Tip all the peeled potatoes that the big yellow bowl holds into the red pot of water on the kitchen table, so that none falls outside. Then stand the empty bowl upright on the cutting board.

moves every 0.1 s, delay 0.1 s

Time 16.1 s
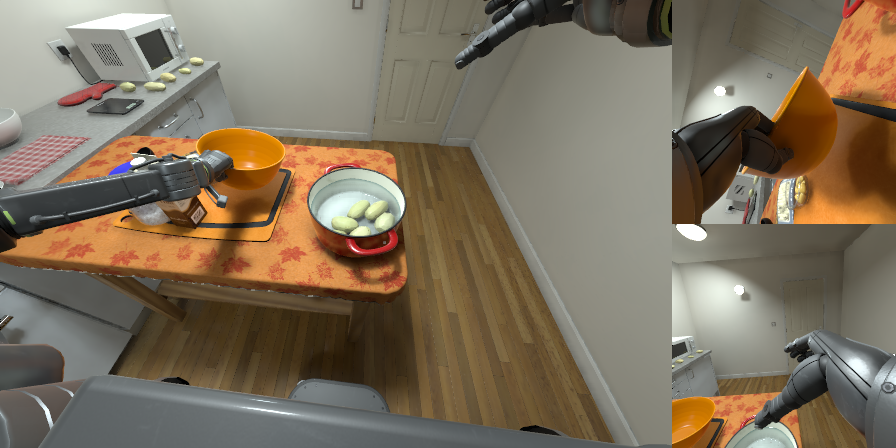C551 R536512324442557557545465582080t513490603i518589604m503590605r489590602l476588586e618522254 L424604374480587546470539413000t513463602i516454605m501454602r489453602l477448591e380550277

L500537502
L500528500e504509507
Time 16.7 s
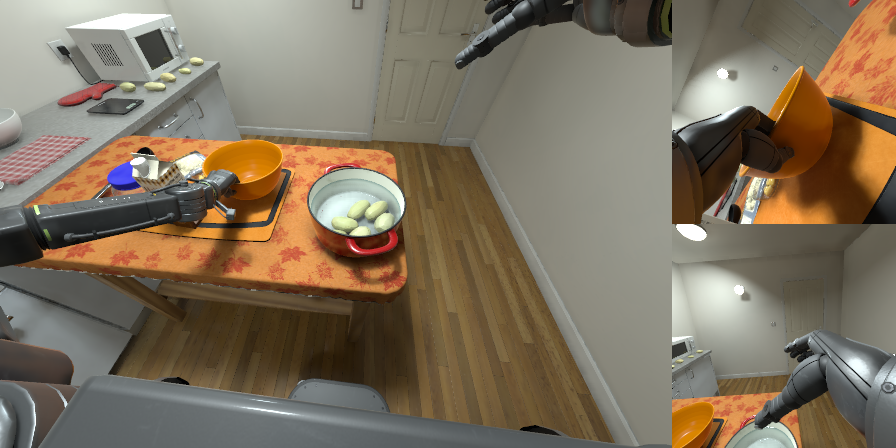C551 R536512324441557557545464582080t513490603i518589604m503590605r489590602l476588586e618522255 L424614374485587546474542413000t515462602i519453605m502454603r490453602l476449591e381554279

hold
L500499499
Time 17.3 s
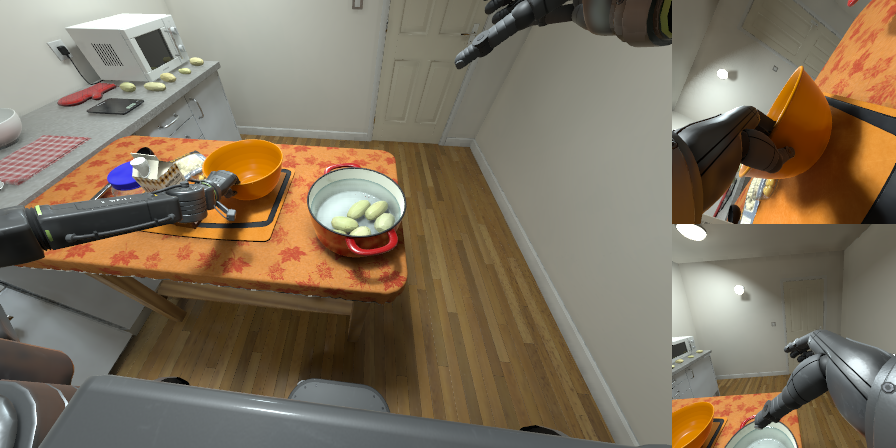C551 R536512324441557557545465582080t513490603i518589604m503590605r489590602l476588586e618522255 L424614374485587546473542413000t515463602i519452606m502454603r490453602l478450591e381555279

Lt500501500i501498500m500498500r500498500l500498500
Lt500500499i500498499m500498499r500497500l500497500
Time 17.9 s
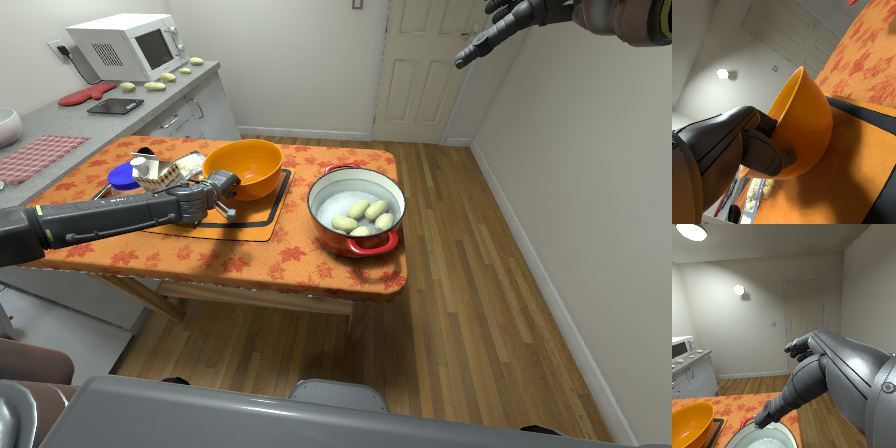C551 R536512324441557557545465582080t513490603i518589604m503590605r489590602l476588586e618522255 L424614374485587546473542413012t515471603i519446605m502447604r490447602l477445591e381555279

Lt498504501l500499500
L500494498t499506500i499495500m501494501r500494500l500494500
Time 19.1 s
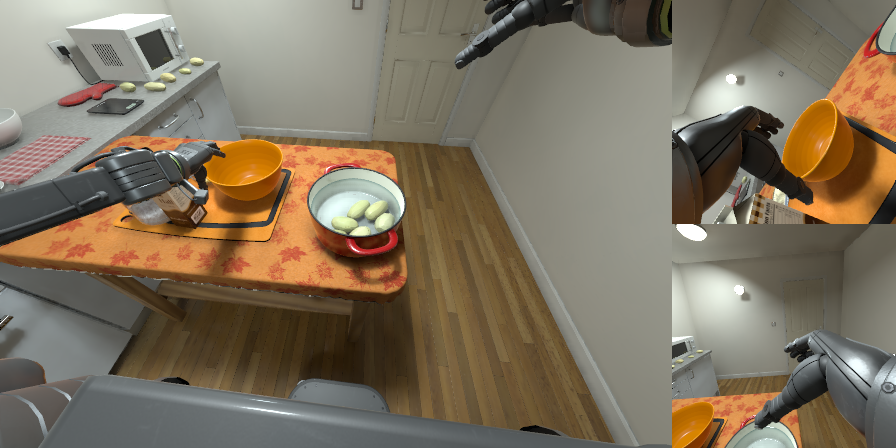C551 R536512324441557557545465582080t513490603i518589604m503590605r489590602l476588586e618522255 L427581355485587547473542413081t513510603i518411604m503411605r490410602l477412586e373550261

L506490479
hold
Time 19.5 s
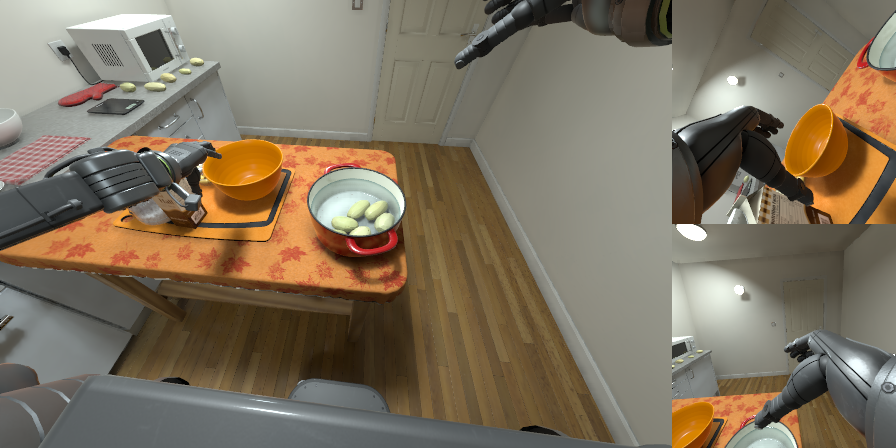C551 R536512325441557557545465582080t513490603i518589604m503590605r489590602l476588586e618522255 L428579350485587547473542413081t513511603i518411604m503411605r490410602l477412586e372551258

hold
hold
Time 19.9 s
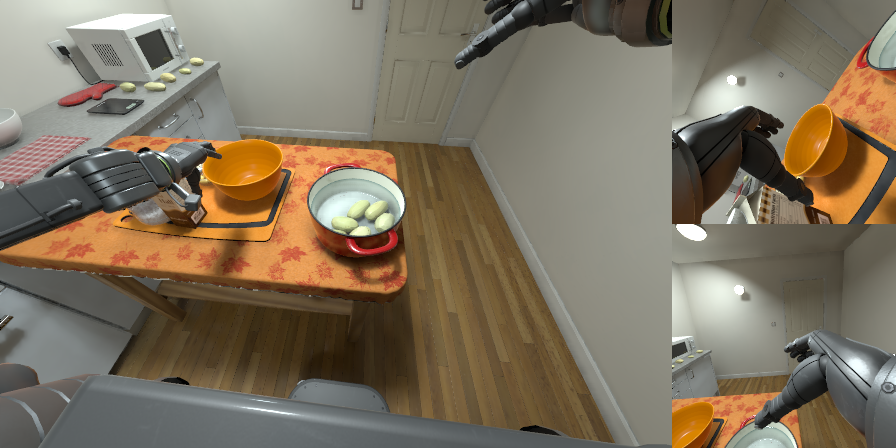C551 R536512324441557557545464582080t513490603i518589604m503590605r489590602l476588586e618522255 L428579350485587546473542413081t513511603i518411604m503411605r490410602l477412586e372551258

hold
hold
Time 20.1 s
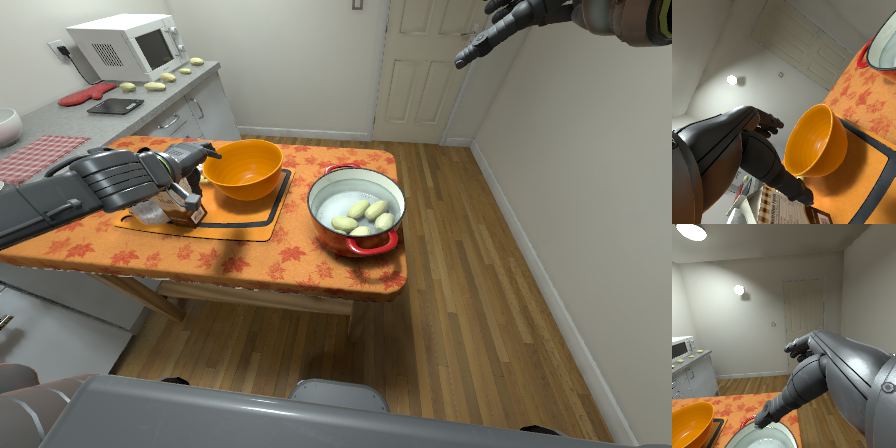C551 R536512324441557557545464582080t513490603i518589604m503590605r489590602l476588586e618522255 L428579350485587546473542413081t513511603i518411604m503411605r490410602l477412586e372551258

hold
hold
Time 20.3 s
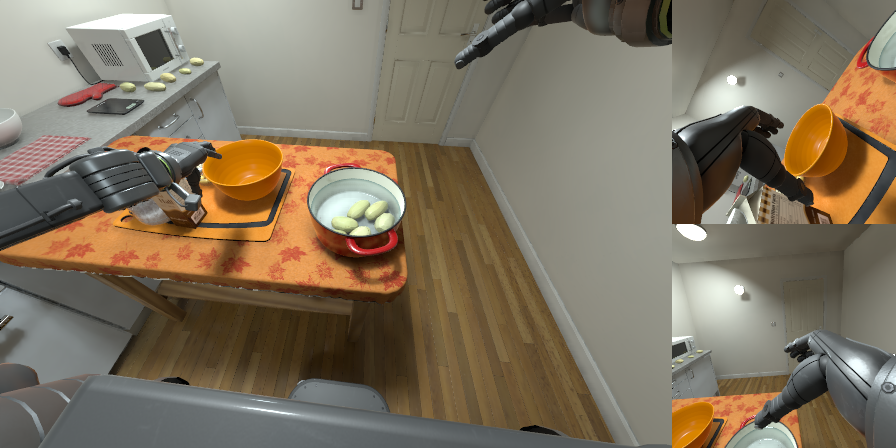C551 R536512324441557557545465582080t513490603i518589604m503590605r489590602l476588586e618522255 L428579350485587546473542413081t513511603i518411604m503411605r490410602l477412586e372551258

hold
hold
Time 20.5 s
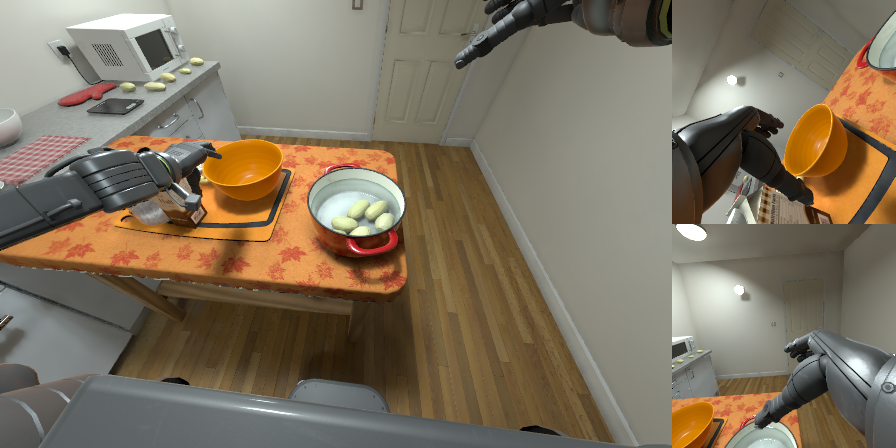C551 R536512324441557557545465582080t513490603i518589604m503590605r489590602l476588586e618522255 L428579350485587546473542413081t513511603i518411604m503411605r490410602l477412586e372551258

hold
hold
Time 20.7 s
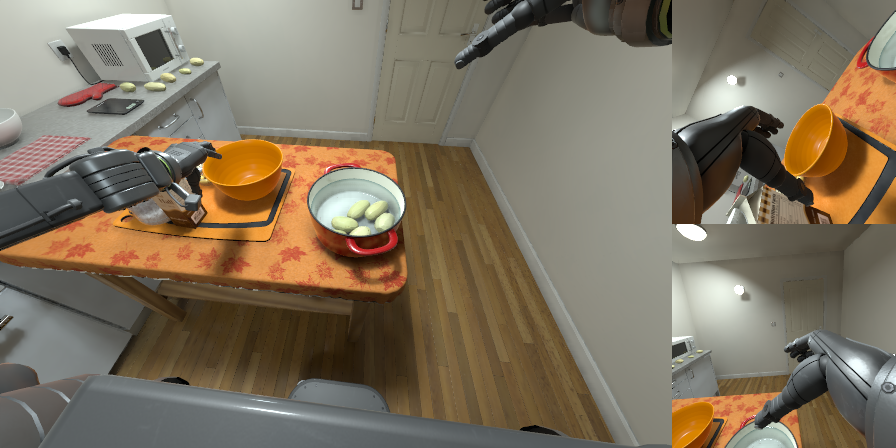C551 R536512324441557557545465582080t513490603i518589604m503590605r489590602l476588586e618522255 L428579350485587546473542413081t513511603i518411604m503411605r490410602l477412586e372551258

hold
hold
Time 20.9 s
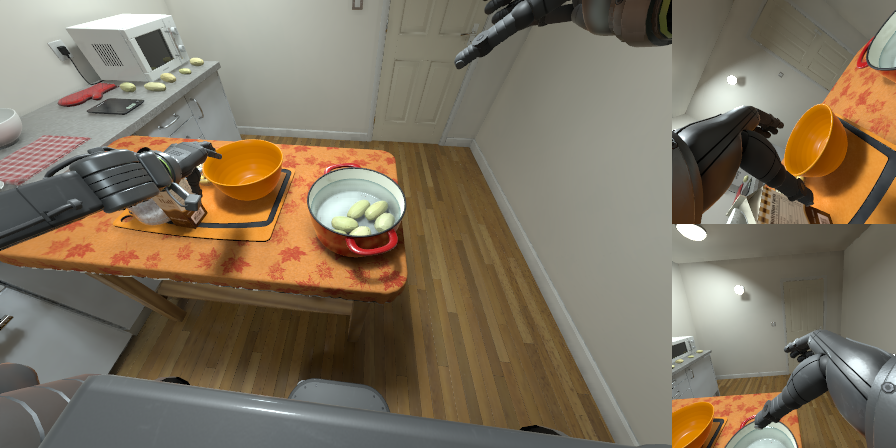C551 R536512324441557557545465582080t513490603i518589604m503590605r489590602l476588586e618522255 L428579350485587546473542413081t513511603i518411604m503411605r490410602l477412586e372551258

hold
hold
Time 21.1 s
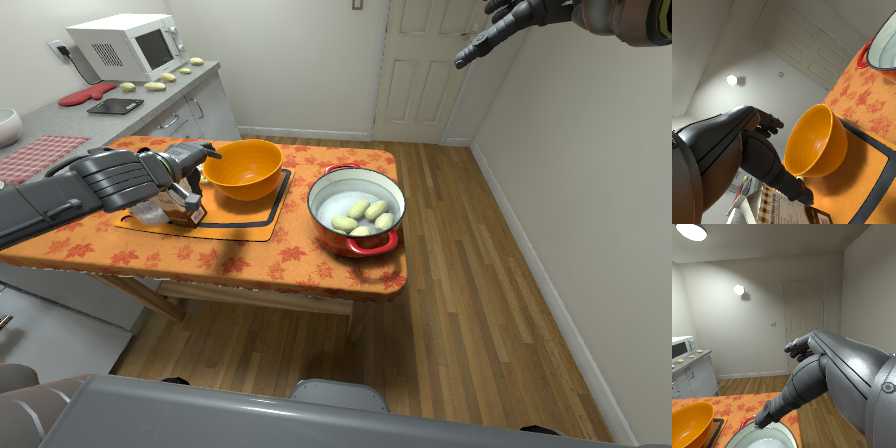C551 R536512324441557557545465582080t513490603i518589604m503590605r489590602l476588586e618522255 L428579350485587546473542413081t513511603i518411604m503411605r490410602l477412586e372551258

hold
hold
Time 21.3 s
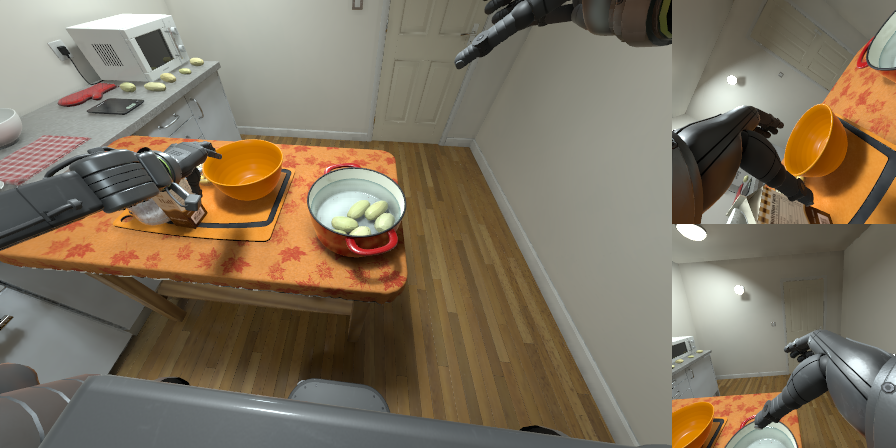C551 R536512324441557557545465582080t513490603i518589604m503590605r489590602l476588586e618522255 L428579350485587546473542413081t513511603i518411604m503411605r490410602l477412586e372551258

hold
hold
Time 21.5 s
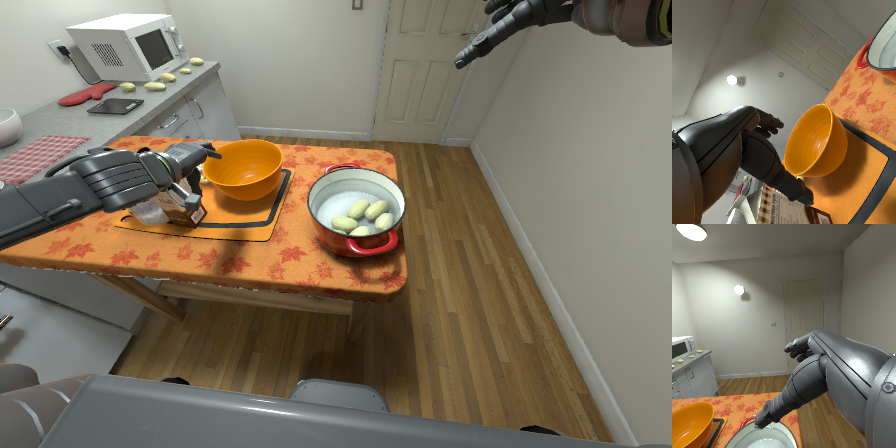C551 R536512324441557557545465582080t513490603i518589604m503590605r489590602l476588586e618522255 L428579350485587546473542413081t513511603i518411604m503411605r490410602l477412586e372551258

hold
hold
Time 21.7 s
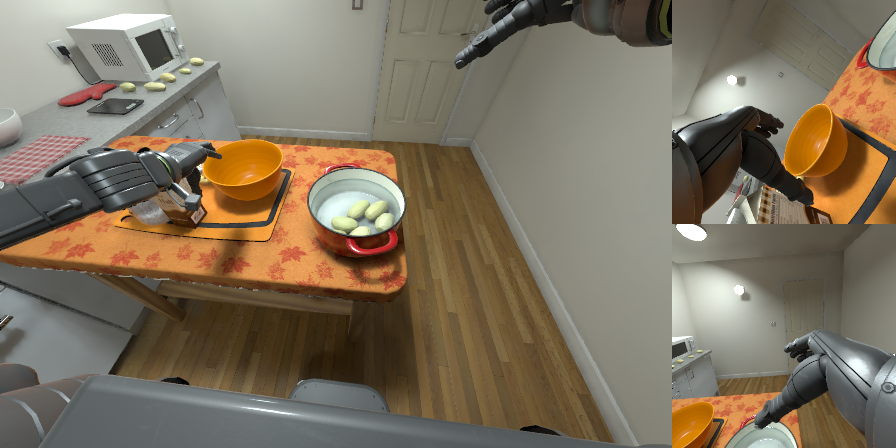C551 R536512324441557557545465582080t513490603i518589604m503590605r489590602l476588586e618522255 L428579350485587546473542413081t513511603i518411604m503411605r490410602l477412586e372551258

hold
hold
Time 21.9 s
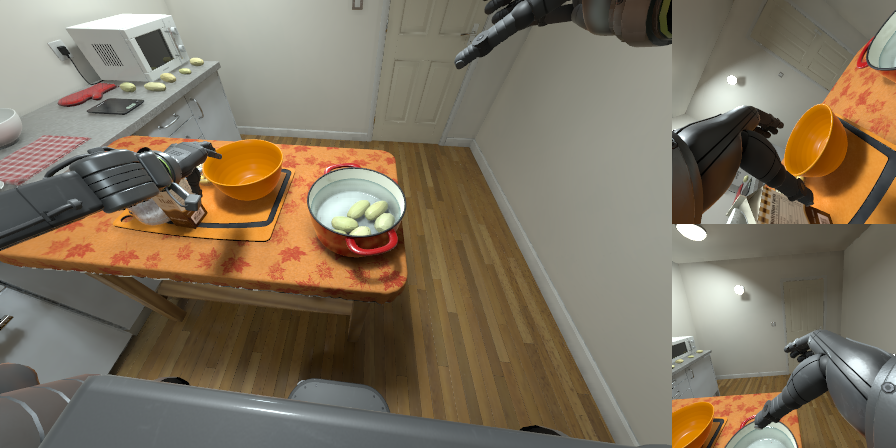C551 R536512324441557557545465582080t513490603i518589604m503590605r489590602l476588586e618522255 L428579350485587546473542413081t513511603i518411604m503411605r490410602l477412586e372551258

hold
hold
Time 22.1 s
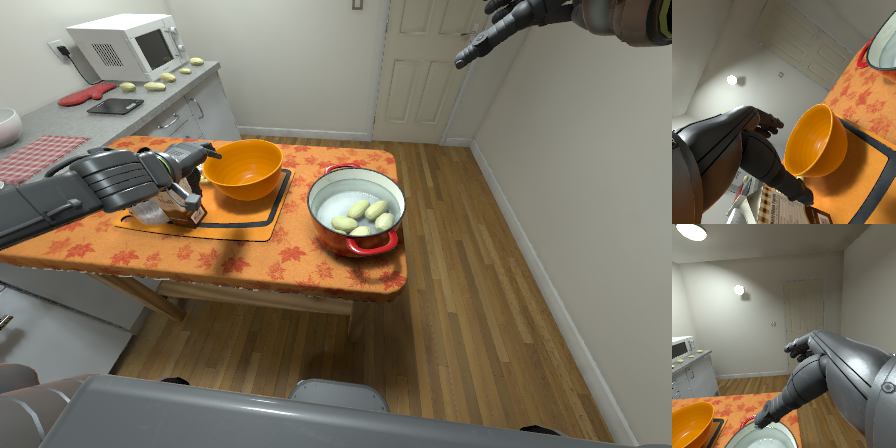C551 R536512324441557557545465582080t513490603i518589604m503590605r489590602l476588586e618522255 L428579350485587546473542413081t513511603i518411604m503411605r490410602l477412586e372551258

hold
hold
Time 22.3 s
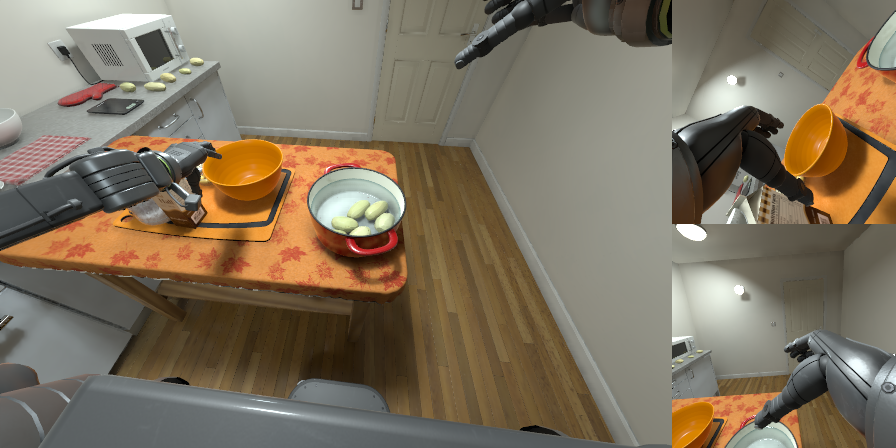C551 R536512324441557557545465582080t513490603i518589604m503590605r489590602l476588586e618522255 L428579350485587546473542413081t513511603i518411604m503411605r490410602l477412586e372551258

hold
hold
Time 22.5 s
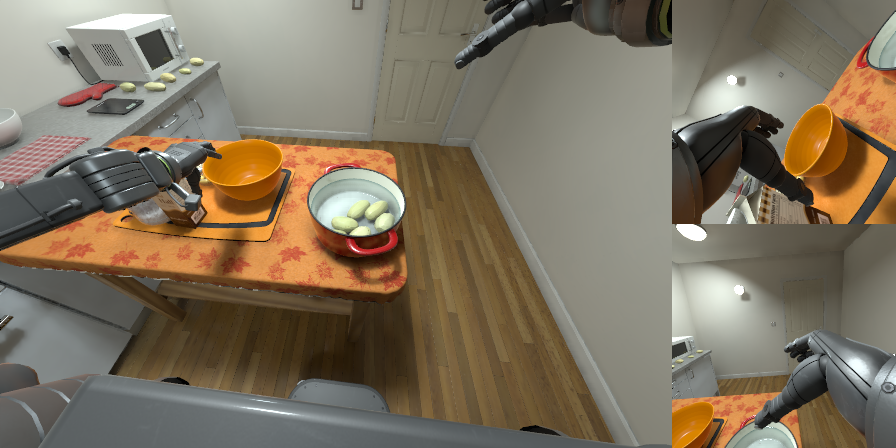C551 R536512324441557557545465582080t513490603i518589604m503590605r489590602l476588586e618522255 L428579350485587546473542413081t513511603i518411604m503411605r490410602l477412586e372551258

hold
hold
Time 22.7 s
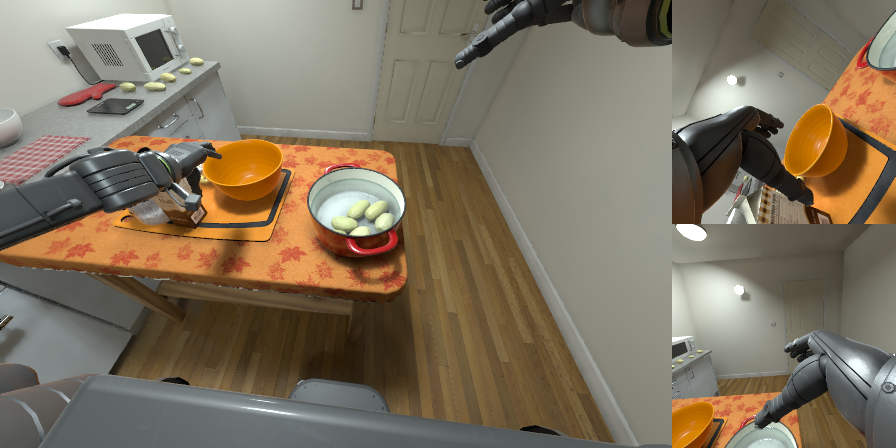C551 R536512324441557557545465582080t513490603i518589604m503590605r489590602l476588586e618522255 L428579350485587546473542413081t513511603i518411604m503411605r490410602l477412586e372551258

hold
hold
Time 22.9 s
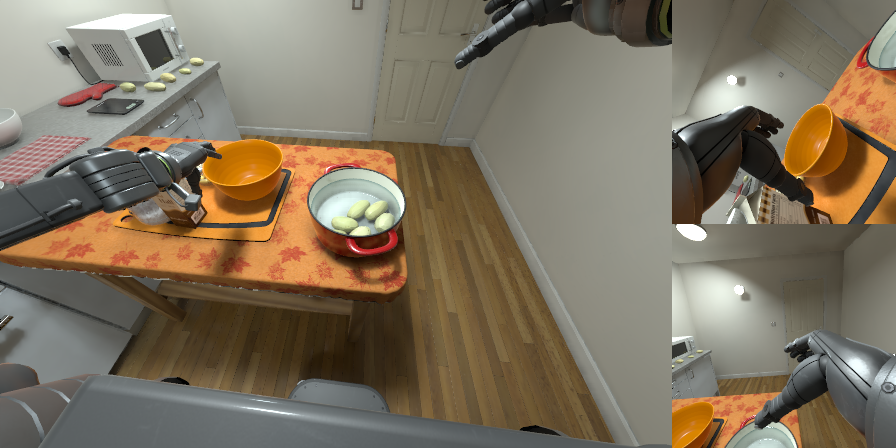C551 R536512324441557557545465582080t513490603i518589604m503590605r489590602l476588586e618522255 L428579350485587546473542413081t513511603i518411604m503411605r490410602l477412586e372551258

hold
hold
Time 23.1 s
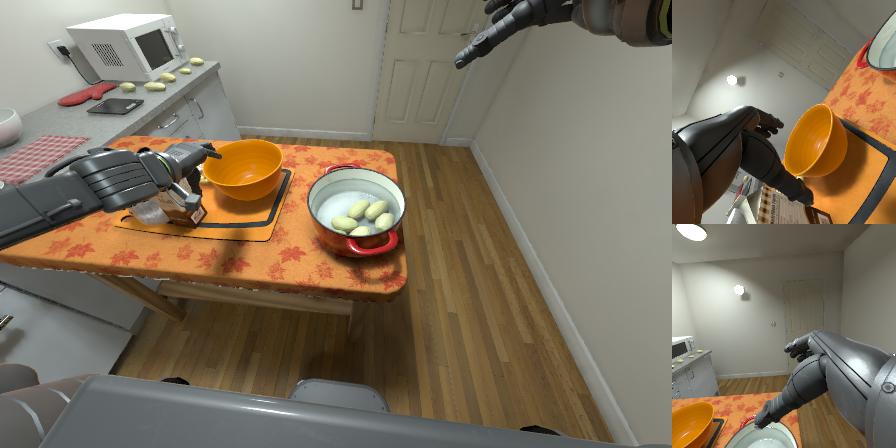C551 R536512324441557557545465582080t513490603i518589604m503590605r489590602l476588586e618522255 L428579350485587546473542413081t513511603i518411604m503411605r490410602l477412586e372551258

done
